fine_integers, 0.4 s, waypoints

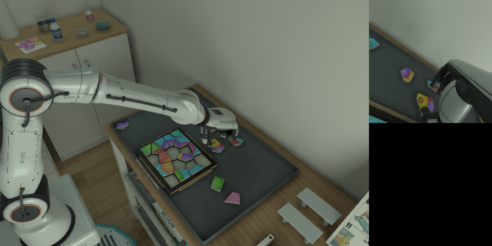R 707 -84 42, 9 -1 -100, 99 -7 9, 39, tips 21 25 168, 21 108 169, 9 62 105, -14 58 94, -31 56 84. Base. Camera 194 -623 807, 41 61 -68, 82 -58 -3
70681,-8366,4205,22485,20959,944,3888,2134,2481,16774,2124,10829,16887,907,6170,10508,-1401,5754,9408,-3073,5595,8446,0,0,0

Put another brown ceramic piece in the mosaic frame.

70675,-8347,2871,22484,20956,948,3792,2128,2533,16764,2125,10832,16915,908,6170,10470,-1405,5757,9349,-3047,5596,8461,-10,7,-1
